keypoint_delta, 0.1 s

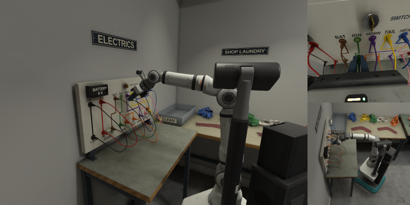R -139 194 935, -67 63 39, 50 0 86, 10. Base. Camera 492, 0 23 97, 100 0 0

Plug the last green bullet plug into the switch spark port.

R490501505504501509495500492 B500500500
